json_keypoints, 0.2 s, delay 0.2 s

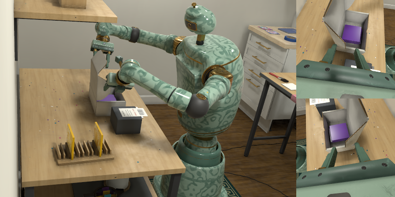R 578 -133 158, 13 70 -70, 99 -2 16, 52. L 574 155 156, 15 -70 -70, -99 -5 -15, 52. Base. Camera 907 1595 828, -30 -85 -43, -95 27 13
{"right": {"points": [562.9, -217.4, 242.2, 542.4, -132.6, 152.1, 613.8, -134.1, 163.5]}, "left": {"points": [556.2, 239.2, 240.2, 538.2, 153.2, 150.9, 609.1, 156.9, 161.9]}, "base": [0.0, 0.0, 0.000]}

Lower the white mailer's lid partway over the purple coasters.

{"right": {"points": [593.3, -237.1, 254.0, 586.2, -153.1, 161.8, 652.1, -152.7, 183.2]}, "left": {"points": [586.7, 260.9, 252.6, 582.0, 176.3, 161.0, 647.5, 177.7, 182.2]}}
